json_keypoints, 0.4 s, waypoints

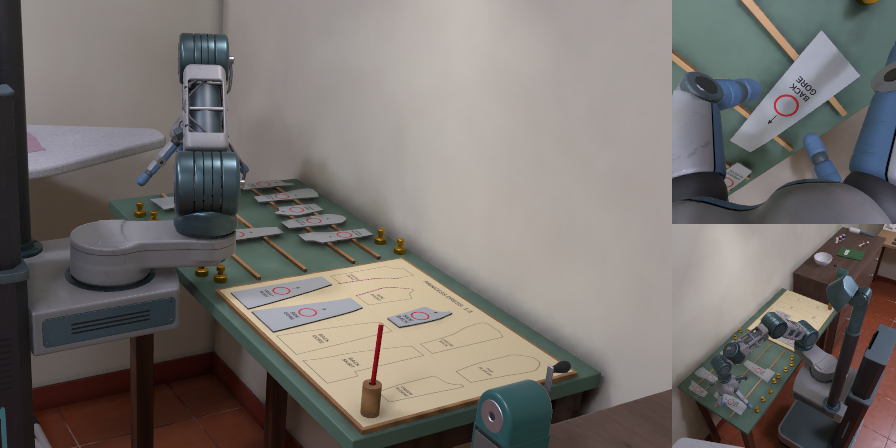R 389 392 46, -1 0 -100, -2 100 0, 71, tips 0 -45 158, 124 0 138, 0 45 157, -124 0 138. Base. Camera -473 -1566 770, 50 79 -35, 86 -51 7
{"arm": {"points": [390.0, 392.3, 166.4, 390.1, 346.7, 46.5, 388.6, 437.6, 46.4], "thumb": [0.0, -44.7, 157.7], "index": [123.8, 0.0, 138.3], "middle": [0.0, 45.2, 157.3], "ring": [-124.0, 0.0, 138.1]}, "base": [0.0, 0.0, 0.000]}

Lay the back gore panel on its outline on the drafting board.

{"arm": {"points": [389.6, 396.5, 166.5, 390.1, 351.3, 46.3, 388.5, 442.5, 46.6], "thumb": [0.0, -45.1, 156.9], "index": [123.6, 0.0, 138.1], "middle": [0.0, 45.3, 157.2], "ring": [-123.6, 0.0, 138.1]}}
